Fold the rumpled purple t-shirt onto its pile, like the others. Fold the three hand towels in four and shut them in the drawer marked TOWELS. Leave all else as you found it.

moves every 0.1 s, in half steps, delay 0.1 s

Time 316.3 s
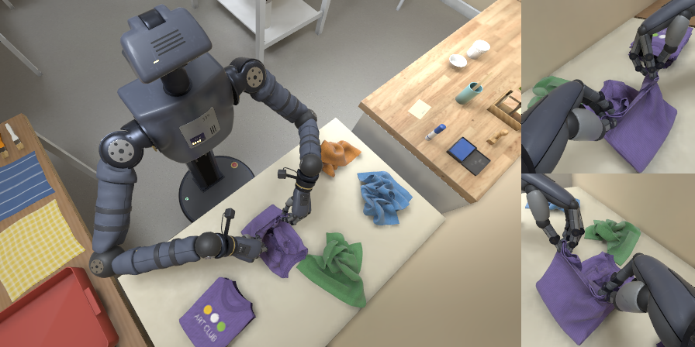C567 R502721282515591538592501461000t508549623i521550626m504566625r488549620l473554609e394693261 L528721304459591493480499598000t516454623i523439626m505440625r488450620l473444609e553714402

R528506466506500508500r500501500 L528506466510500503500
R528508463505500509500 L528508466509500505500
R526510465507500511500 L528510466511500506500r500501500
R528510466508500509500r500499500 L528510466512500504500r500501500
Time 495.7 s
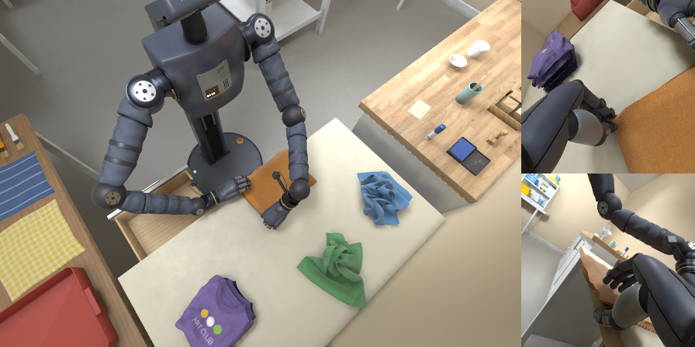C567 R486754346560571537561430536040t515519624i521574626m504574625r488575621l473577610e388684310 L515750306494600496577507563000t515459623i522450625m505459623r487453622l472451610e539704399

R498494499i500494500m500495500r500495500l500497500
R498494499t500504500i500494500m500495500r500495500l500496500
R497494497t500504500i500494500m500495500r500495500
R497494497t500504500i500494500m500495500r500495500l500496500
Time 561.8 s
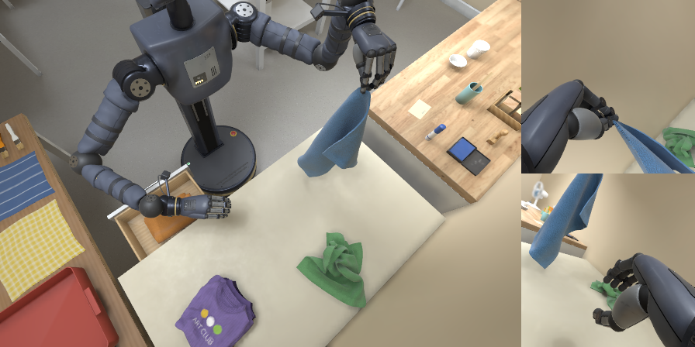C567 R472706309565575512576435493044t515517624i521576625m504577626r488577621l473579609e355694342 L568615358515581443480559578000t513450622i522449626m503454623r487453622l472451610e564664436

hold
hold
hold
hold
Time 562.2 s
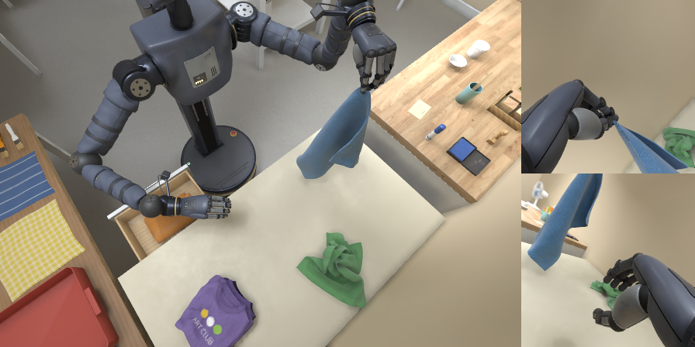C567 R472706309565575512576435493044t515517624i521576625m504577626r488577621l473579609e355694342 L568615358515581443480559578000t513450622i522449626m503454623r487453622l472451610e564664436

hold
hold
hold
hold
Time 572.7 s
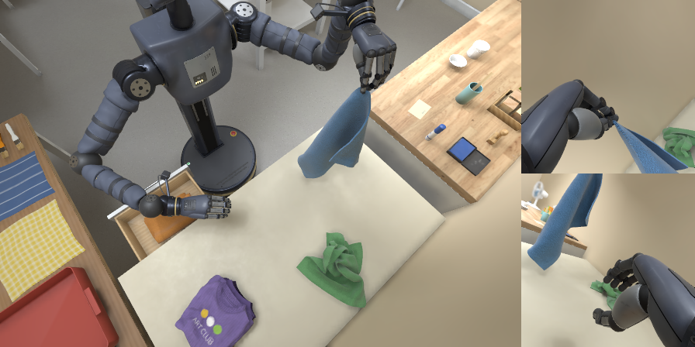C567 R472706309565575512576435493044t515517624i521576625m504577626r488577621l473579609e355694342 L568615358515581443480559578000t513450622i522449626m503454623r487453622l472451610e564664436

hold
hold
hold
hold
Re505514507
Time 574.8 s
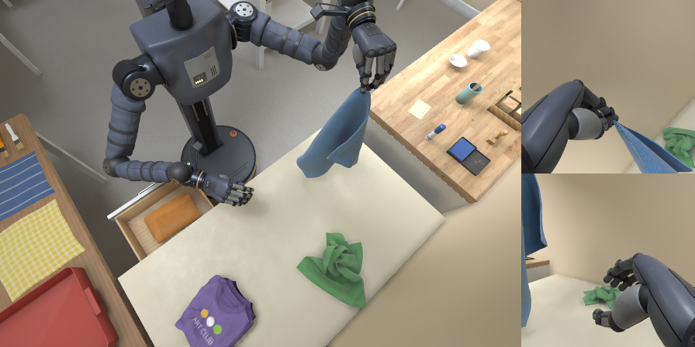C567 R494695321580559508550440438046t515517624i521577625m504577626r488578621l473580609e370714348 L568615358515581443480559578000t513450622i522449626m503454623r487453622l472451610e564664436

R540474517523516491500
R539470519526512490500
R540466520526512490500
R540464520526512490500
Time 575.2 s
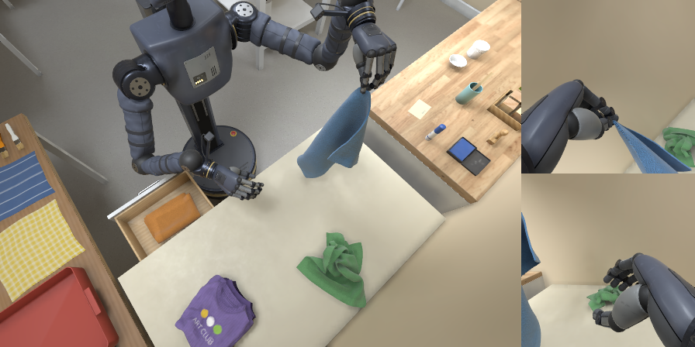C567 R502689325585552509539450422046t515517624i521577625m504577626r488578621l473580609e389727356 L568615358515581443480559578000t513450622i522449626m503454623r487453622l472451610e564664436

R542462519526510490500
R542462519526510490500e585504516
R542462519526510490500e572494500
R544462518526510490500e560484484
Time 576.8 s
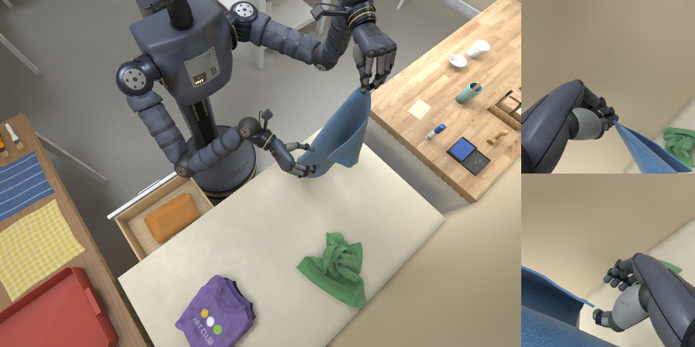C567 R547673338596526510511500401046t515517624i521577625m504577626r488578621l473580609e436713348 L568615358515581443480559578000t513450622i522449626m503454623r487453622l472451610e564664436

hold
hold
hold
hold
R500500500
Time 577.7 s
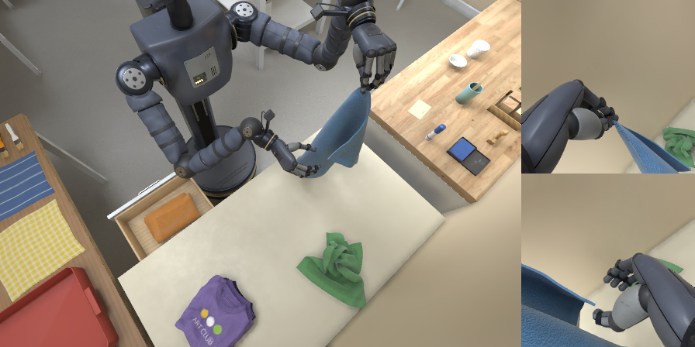C567 R548674338596526510511500401046t515517624i521577625m504577626r488578621l473580609e436711347 L568615358515581443480559578000t513450622i522449626m503454623r487453622l472451610e564664436

hold
hold
hold
hold
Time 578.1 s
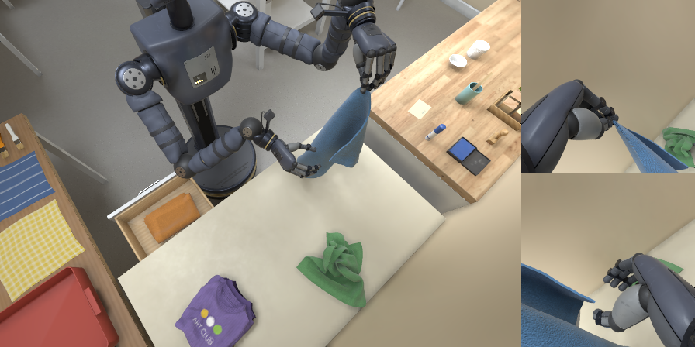C567 R548674338596526510511500401046t515517624i521577625m504577626r488578621l473580609e436711347 L568615358515581443480559578000t513450622i522449626m503454623r487453622l472451610e564664436

hold
hold
hold
hold
R508500499e504492495
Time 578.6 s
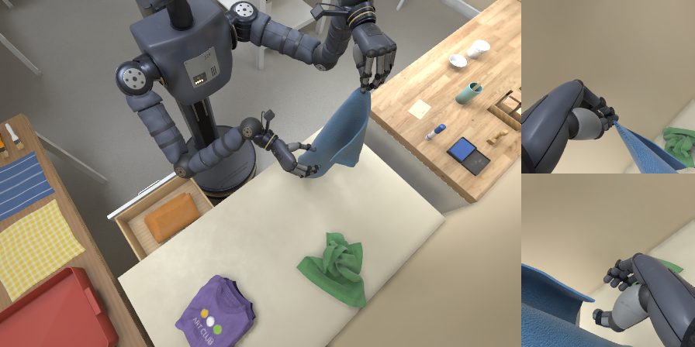C567 R548674338596526510511500401046t515517624i521577625m504577626r488578621l473580609e436711347 L568615358515581443480559578000t513450622i522449626m503454623r487453622l472451610e564664436

R518502500e508484491
R526506500e513480487
R531508500e518484494
R534506500e523488503
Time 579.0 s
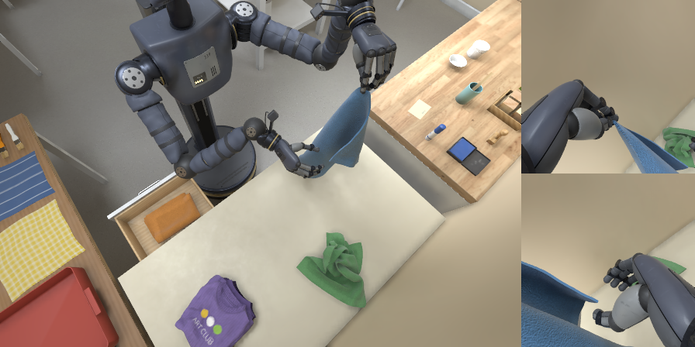C567 R551674338596526510511500401046t515517624i521577625m504577626r488578621l473580609e438709345 L568615359515581443480559578000t513450622i522449626m503454623r487453622l472451610e564664436

R533506501e524490509
R533506501e524490509
R533506501
R530506501
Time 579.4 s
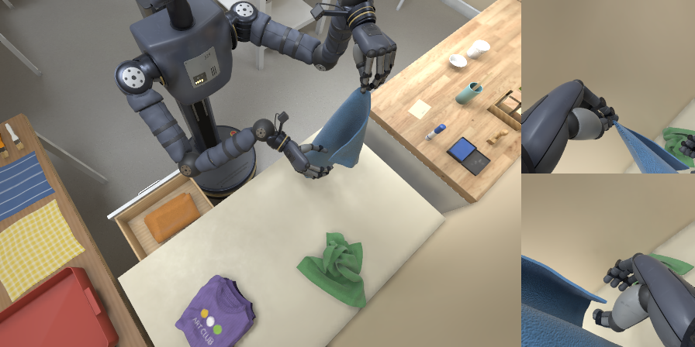C567 R559676338596526510511500401046t515517624i521577625m504577626r488578621l473580609e443706346 L568615358515581443480559578000t513450622i522449626m503454623r487453622l472451610e564664436

R527506502
R521504499500502500500
R516502500
hold
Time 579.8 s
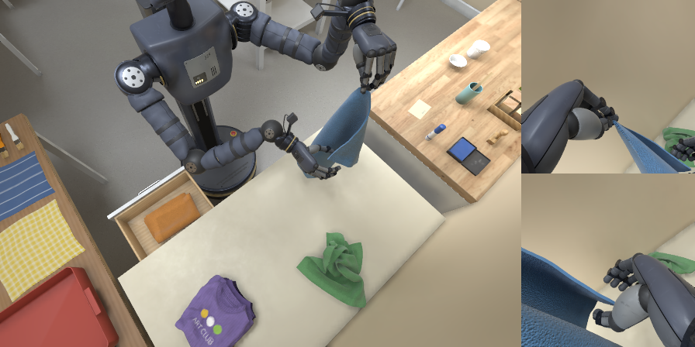C567 R565677338596526510510500401046t515517624i521577625m504577626r488578621l473580609e447705349 L568615358515581443480559578000t513450622i522449626m503454623r487453622l472451610e564664436

hold
hold
hold
Rt500504500i500496500m500495500r500496500l500497500
Rt500505500r500495500l500496500
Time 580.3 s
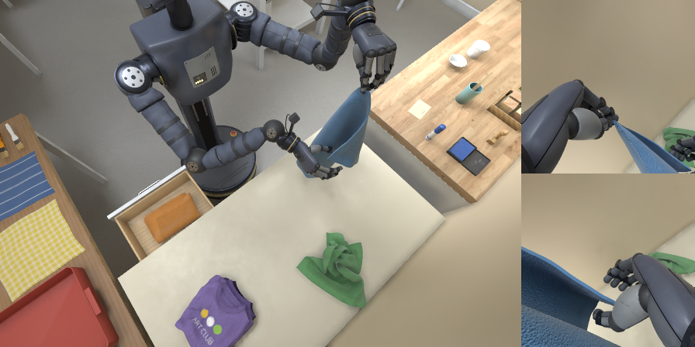C567 R566677338596526510510500401044t515517624i521576625m504576626r488577621l473579609e448705349 L568615358515581443480559578000t513450622i522449626m503454623r487453622l472451610e564664436

Rt500505500i500496500m500494500r500495500
Rt500504500i500496500m500494500r500495500l500496500
Rt500504500i500496500m500494500r500495500l500496500
Rt500504500i500496500m500494500r500495500l500496500
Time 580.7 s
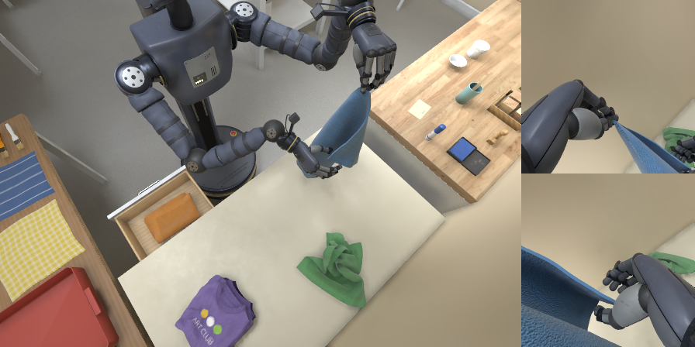C567 R566677338596526510510500401033t515522624i521571625m504569626r488571622l473574609e448705349 L568615358515581443480559578000t513450622i522449626m503454623r487453622l472451610e564664436

Rt500504500i500496500m500494500r500495500l500496500
Rt500504500i500496500m500494500r500495500l500496500
Rt499504500i500496500m500494500r500495500l500495500
Rt499504500i500496500m500494500r500495500l500495500
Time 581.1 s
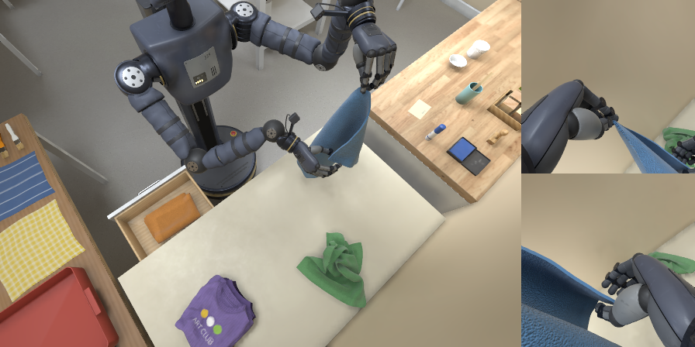C567 R566677338596526510510500401022t516527624i521566625m504562626r488564622l473569609e448705349 L568615358515581443480559578000t513450622i522449626m503454623r487453622l472451610e564664436

Rt500504500i500496500m500494499r500495500l500495500
Rt500504500i500496500m500494499r500495500l500494500
Rt500505500i500496500m500495500r500495500l500494500
Rt500505500i500496500m500496500r500495500l500494500
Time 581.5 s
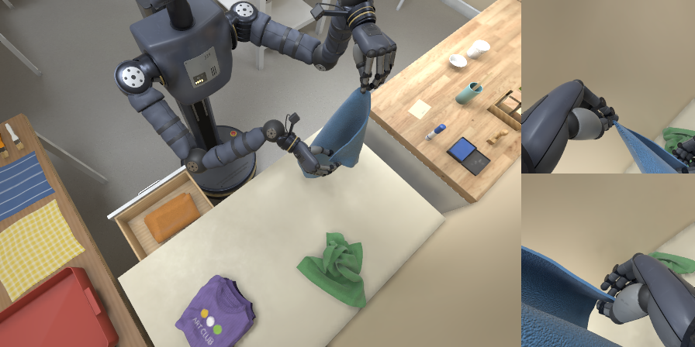C567 R566677338596526510510500401009t515533624i521560625m504553625r488557622l473561610e448705349 L568615358515581443480559578000t513450622i522449626m503454623r487453622l472451610e564664436

Rt500505500i500496500m500495500r500495500l500494500
Rt500505500i500496500m500495500r500495500l500494500
Rt500505500i500495500m500495500r500495500l500494500
Rt500506499i500495500r500495500l500494500
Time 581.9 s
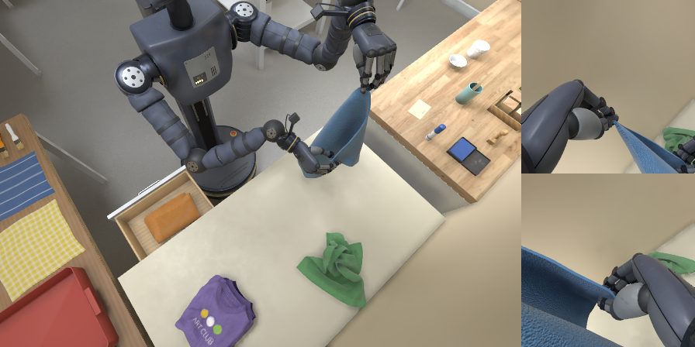C567 R566677338596526510510500401002t515536625i521556625m504550626r488552622l473555610e448705349 L568615358515581443480559578000t513450622i522449626m503454623r487453622l472451610e564664436

Rt500508499i500495500r500496500l500495500
Rt500504499i500494500
Ri500493499
Rt501513496m501495497
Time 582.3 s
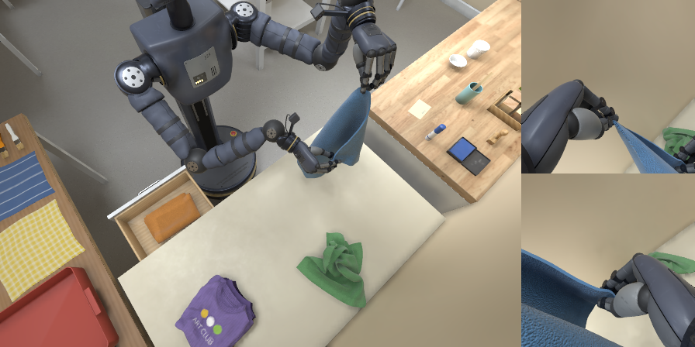C567 R566677338596526510510500401001t515535626i521553626m504549627r488547622l472549610e448705349 L568615358515581443480559578000t513450622i522449626m503454623r487453622l472451610e564664436

Rt503527490i499488495m501492496
Rt505539482i498481491m501489494
Rt505542479i497479490m501487493
hold
Rt506540479
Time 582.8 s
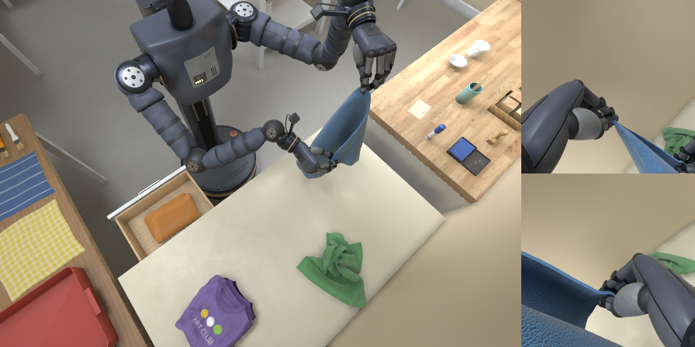C567 R566677338596526510510500401000t514538625i520553626m504549627r488547622l472549610e448705349 L568615358515581443480559578000t513450622i522449626m503454623r487453622l472451610e564664436

Ri498478489
Rt506540479
hold
hold
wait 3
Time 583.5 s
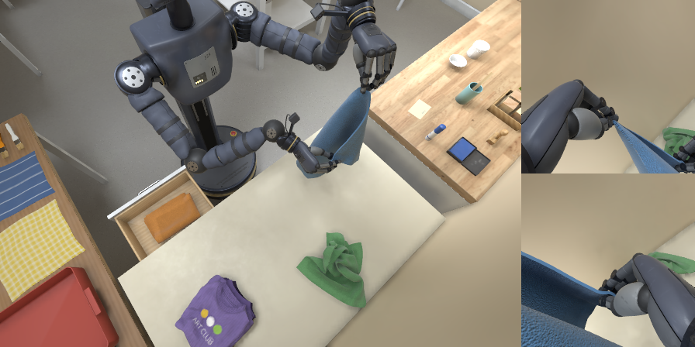C567 R566677338596526510510500401000t514539625i521554626m504550627r488547622l472549610e448705349 L568615358515581443480559578000t513450622i522449626m503454623r487453622l472451610e564664436

hold
hold
hold
hold
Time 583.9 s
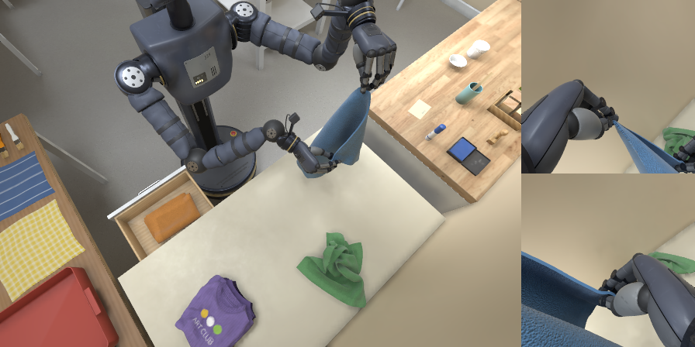C567 R566677338596526510510500401000t514539625i521554626m504550627r488547622l472549610e448705349 L568615358515581443480559578000t513450622i522449626m503454623r487453622l472451610e564664436

hold
hold
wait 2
R487498494495494503500 L494502501502502501500
R470494486492486506500 L490504502505504504500
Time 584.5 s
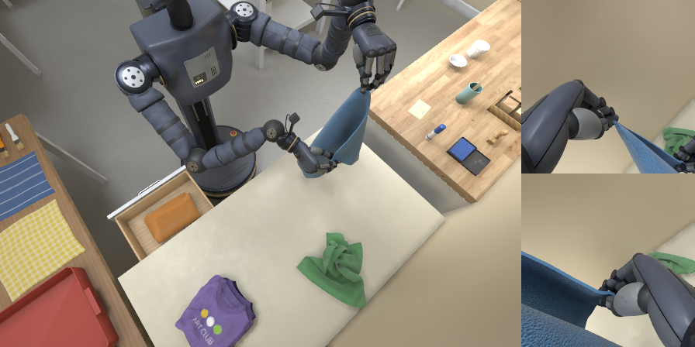C567 R566677338596526510511500401000t514539625i521554626m504550627r488547622l472549610e448705349 L568615359515581443480559578000t513450622i522449626m503454623r487453622l472451610e564664436

R454490477488480508500e446484446 L487506503506506505500
R445486475485478511500e436474437 L485508503508508506500
R442484476484476513500e433468437 L485510503508508506500
R442482476485476511500e432464441 L485512503506506508500
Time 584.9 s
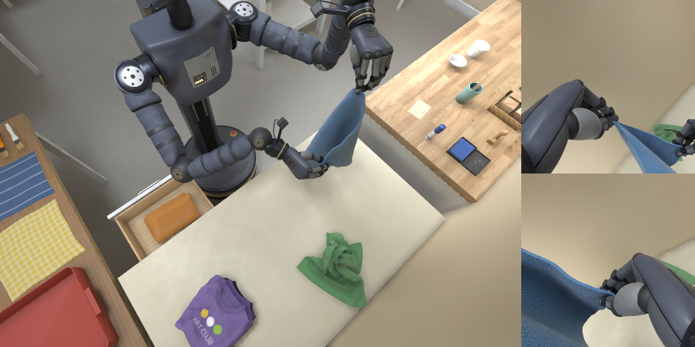C567 R556675334592535521525492404000t514539625i521554626m504550627r488547622l472549610e438702339 L565617359509584446482554582000t513450622i522449626m503454623r487453622l472451610e564663436

R442478476485476511500 L486510504506506508500
R442476476485476511500 L486510504508506506500
R442472476485476511500 L486510504508506506500
R443470479485476511500 L486510504508508506500
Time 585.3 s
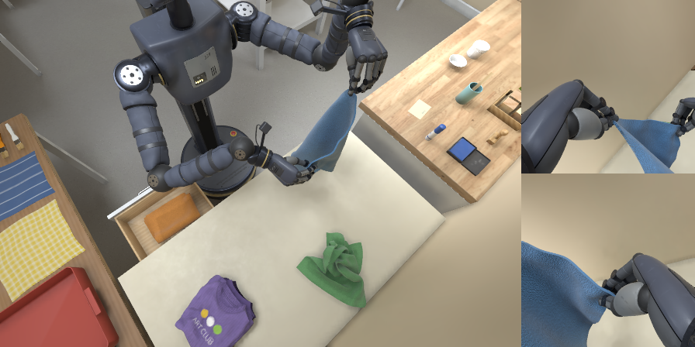C567 R543671329583545532542484411000t514539625i521553626m504550627r488547622l472549610e423693327 L562620360502587450483549585000t513450622i522449626m503454623r487453622l472451610e563663435

R444468480485476511500 L489510504508508506500
R446468481485478511500 L489510504506506508500
R447464482487478510500 L487510503506506508500
R447460485487476510500 L486510504508506506500
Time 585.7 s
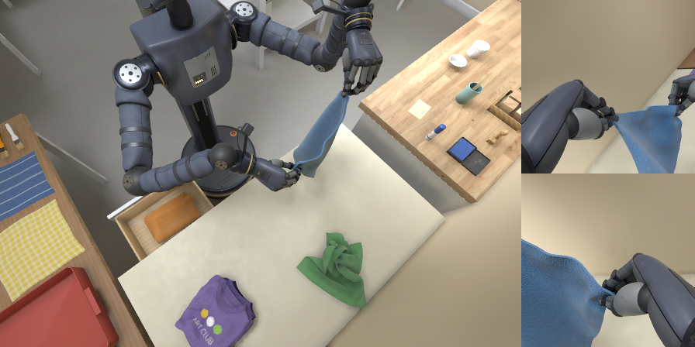C567 R530665325573556539558479421000t514539625i521553626m504550627r488547622l472549610e410682320 L559622361495589455485544589000t513450622i522449626m503454623r487453622l472451610e563663434

R447458485487476510500 L486508504508506506500
R449458486485478511500 L486508504508506506500
R451456491485478511500 L487510503508506506500
R452454492485476511500 L487512503506506508500
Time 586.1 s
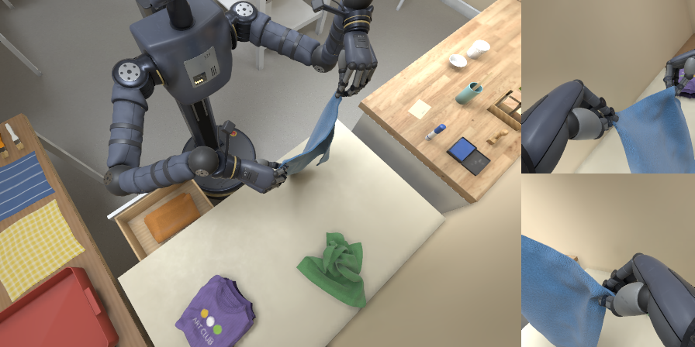C567 R519656322562565544572477435000t514539625i521553626m504550627r488547622l472549610e402672317 L556625362489591461487538592000t513450622i522449626m503454623r487453622l472451610e563663433

R454454493485476511500 L486512504506508508500e502502504
R456452497484476513500 L486510504508508506500e505496509
R457450498484474513500 L486510504508506506500e505494509
R460450498484474513500 L485512503508506506500e505494509
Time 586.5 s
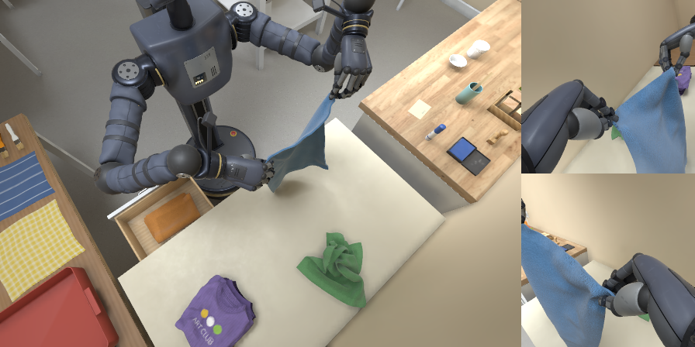C567 R508646321547575546584477451000t514539625i521553626m504550627r488547622l472549610e400665316 L553627363483593467490532594000t513449622i522449626m503454623r487453622l472451610e563663434

R463450498485476511500 L486512501506508508500e505494509
R464450499485476511500 L486512501506508508500e502500504
R466460506485476511500 L486512504508508509500e502500504
R468474517485478511500 L484514510509508508500e505498512
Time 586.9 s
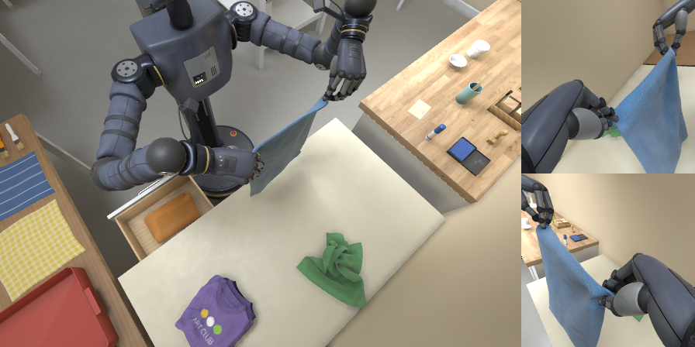C567 R499636321532584544593480470000t514539625i521553626m504550627r488547622l472549610e402656316 L549630363476593473494527596000t513449622i522449626m503454623r487453622l472451610e564662435

R465488533490484510500 L477514525510508510500e513496529
R460496545495492509500 L470514540511510512500e515498536
R456504550496496507500 L465512549511510512500e515500541
R456506550498496506500 L461510551510510510500e514498540
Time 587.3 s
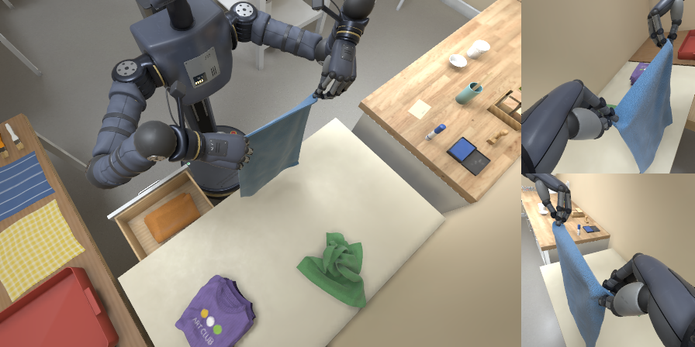C567 R491634328521588541597485481000t514539625i521553626m504550627r488547622l472549610e402652316 L543633369468593482498519598000t513449622i522449626m503454623r487453622l472451610e566662440

R458512548499496504500 L460512552508508509500e513504541
R461514548499496504500 L461512551508506509500e513504547
R464516543 L463510548508506509500e511500543
R468516539500498503500e466502503 L467508543506506508500e507504529
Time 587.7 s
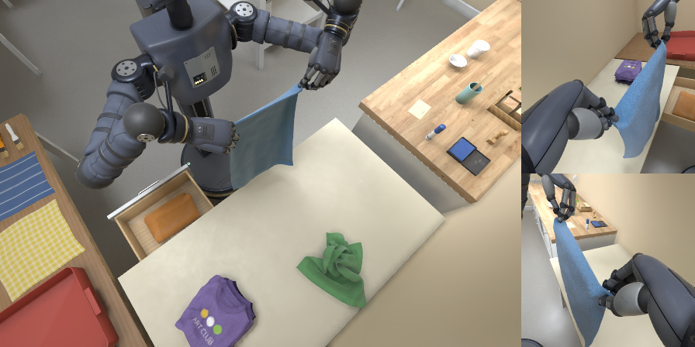C567 R482637339517590540598488484000t514539625i521553626m504550627r488547622l472549610e394653316 L534636380460591489502513599000t513449622i522449626m503454623r487453622l472451610e569662449

R475514531500498503500e473502504 L475506534e503508518
R481510520 L482504524503504503500e501506508
L491502514
R499502502
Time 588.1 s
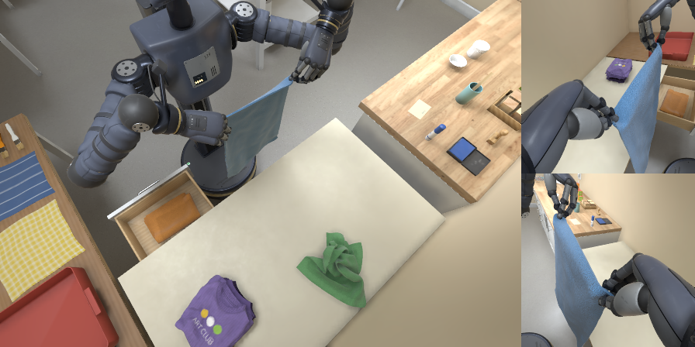C567 R477640345516590540598489485000t514539625i521553626m504550627r488547622l472549610e389654317 L529637387457590493505510599000t513448621i522449626m503453624r487453622l472451610e570663454

hold
hold
hold
R498500499
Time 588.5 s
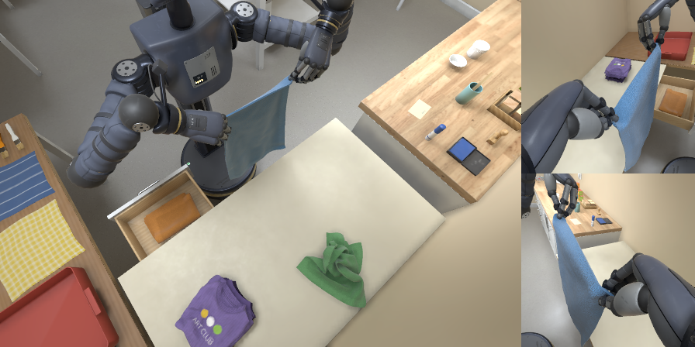C567 R477640345516590540598489485000t514539625i521553626m504550627r488547622l472549610e388654317 L529637387457590493505510599000t513448621i522449626m503453624r487453622l472451610e570664454

hold
hold
hold
hold
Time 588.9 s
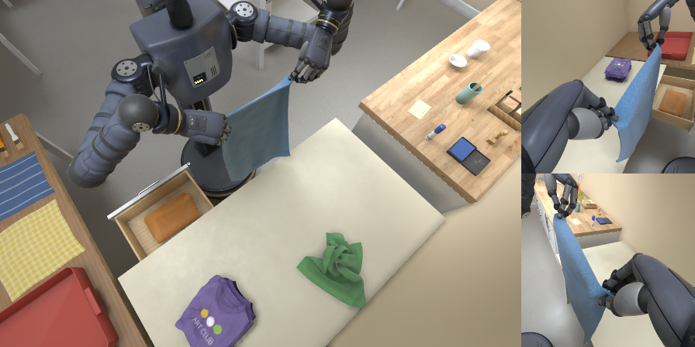C567 R477640345516590540598489485000t514539625i521553626m504550627r488547622l472549610e388654317 L529637387457590493505510599000t513448621i522449626m503453624r487453622l472451610e570664454

hold
hold
hold
hold
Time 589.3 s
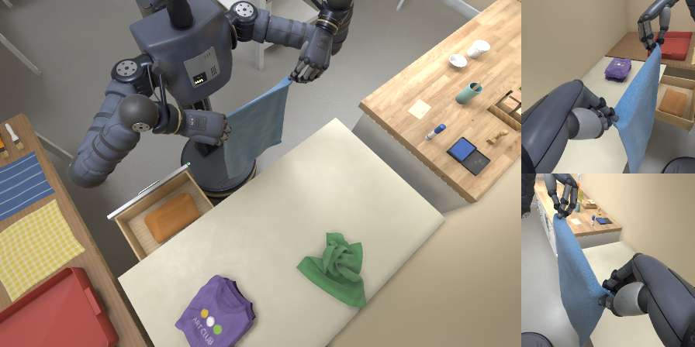C567 R477640345516590540598489485000t514539625i521553626m504550627r488547622l472549610e388654317 L529637387457590493505510599000t513448621i522449626m503453624r487453622l472451610e570664454

hold
hold
hold
hold
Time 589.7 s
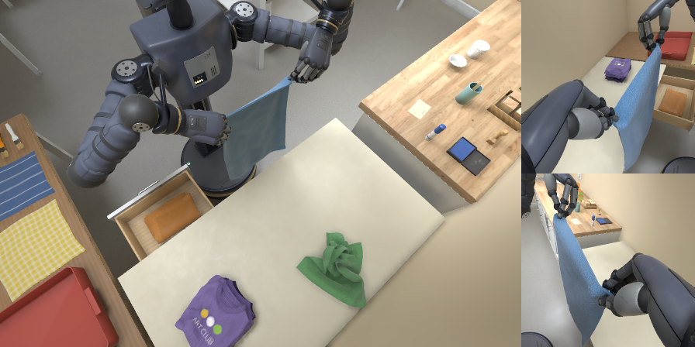C567 R477640345516590540598489485000t514539625i521553626m504550627r488547622l472549610e388654317 L529637387457590493505510599000t513448621i522449626m503454624r487453622l472451610e570664454

hold
hold
hold
hold
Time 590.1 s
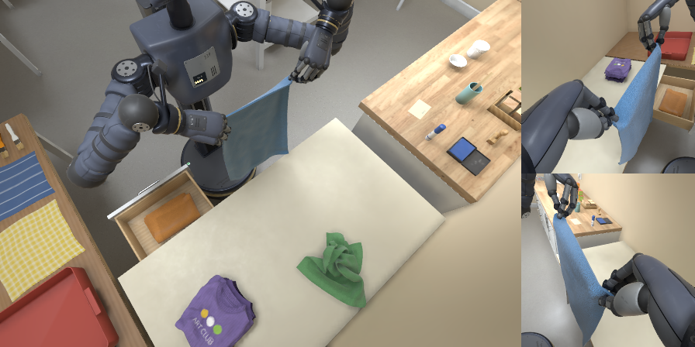C567 R477640345516590540598489485000t514539625i521553626m504550627r488547622l472549610e388654317 L529637387457590493505510599000t513448621i522449626m503454624r487453622l472451610e570664454

hold
hold
hold
hold
